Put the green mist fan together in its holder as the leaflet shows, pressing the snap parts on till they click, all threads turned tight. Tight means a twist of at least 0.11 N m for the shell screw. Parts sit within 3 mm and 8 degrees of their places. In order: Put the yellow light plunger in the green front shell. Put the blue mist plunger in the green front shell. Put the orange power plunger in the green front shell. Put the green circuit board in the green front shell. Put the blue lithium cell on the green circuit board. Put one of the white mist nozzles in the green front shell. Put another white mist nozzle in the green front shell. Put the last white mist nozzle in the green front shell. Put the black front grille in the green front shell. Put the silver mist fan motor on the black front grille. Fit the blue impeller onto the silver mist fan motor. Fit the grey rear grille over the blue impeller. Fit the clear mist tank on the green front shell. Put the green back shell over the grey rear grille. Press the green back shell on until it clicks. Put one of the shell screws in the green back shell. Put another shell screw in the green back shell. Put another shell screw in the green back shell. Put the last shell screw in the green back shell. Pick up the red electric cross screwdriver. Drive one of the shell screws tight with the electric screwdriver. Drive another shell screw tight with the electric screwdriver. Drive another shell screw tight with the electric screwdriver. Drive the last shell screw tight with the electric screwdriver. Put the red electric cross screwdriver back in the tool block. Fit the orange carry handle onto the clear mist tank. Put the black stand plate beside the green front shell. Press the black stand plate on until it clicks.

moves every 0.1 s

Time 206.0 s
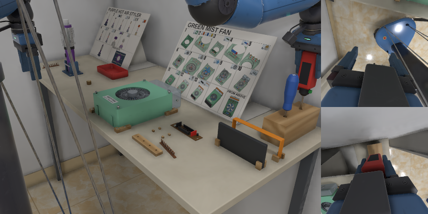C525 R609567453520597516562500422046e527514406 L400575469500600500561500421094e376522393

R499469499
R499470500
R494472501500497500500
R488472503500493500500
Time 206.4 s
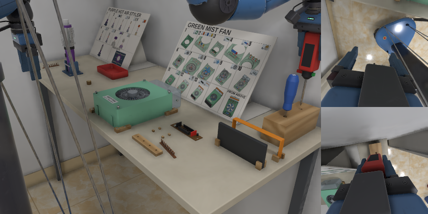C525 R608554453520597517563500423046e527514406 L400575469500600500561500421094e376522393

R476475504500490500500
R465478506500489500500
R456483508500488500500
R451487510500486501500
